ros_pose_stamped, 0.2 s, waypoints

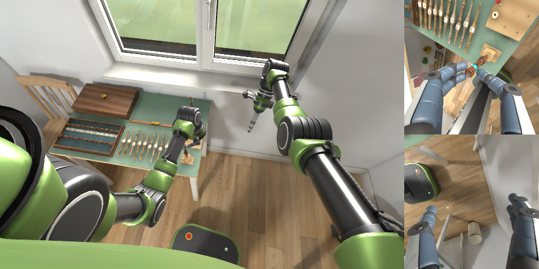R 681 -56 287, 9 1 -100, 99 -14 9, 126, tips 0 -75 146, 12 74 147, -12 74 147. L 491 224 186, -18 38 -91, 38 -82 -42, 17, tips 0 18 145, 12 -16 147, -12 -17 146. Camera 100 20 1034, 48 15 -86, 29 -96 0
right_pose: {position: {x: 0.6807, y: -0.0561, z: 0.2868}, orientation: {x: 0.755, y: 0.654, z: 0.039, w: 0.025}}
right_gripper: {position: 0.1261}
right_thumb: {thumb_x: 0.0000, thumb_y: -0.0748, thumb_z: 0.1456}
right_index: {index_x: 0.0115, index_y: 0.0736, index_z: 0.1467}
right_middle: {middle_x: -0.0115, middle_y: 0.0736, middle_z: 0.1467}
left_pose: {position: {x: 0.4910, y: 0.2241, z: 0.1857}, orientation: {x: -0.954, y: -0.208, z: 0.047, w: 0.211}}
left_gripper: {position: 0.0170}
left_thumb: {thumb_x: 0.0000, thumb_y: 0.0178, thumb_z: 0.1451}
left_index: {index_x: 0.0115, index_y: -0.0160, index_z: 0.1468}
left_middle: {middle_x: -0.0115, middle_y: -0.0166, middle_z: 0.1464}

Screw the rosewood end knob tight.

right_pose: {position: {x: 0.6806, y: -0.0565, z: 0.2866}, orientation: {x: 0.753, y: 0.657, z: 0.042, w: 0.022}}
left_pose: {position: {x: 0.4908, y: 0.2242, z: 0.1857}, orientation: {x: -0.929, y: -0.299, z: 0.067, w: 0.205}}
left_gripper: {position: 0.0086}
left_thumb: {thumb_x: 0.0000, thumb_y: 0.0143, thumb_z: 0.1451}
left_index: {index_x: 0.0115, index_y: -0.0110, index_z: 0.1468}
left_middle: {middle_x: -0.0115, middle_y: -0.0127, middle_z: 0.1464}
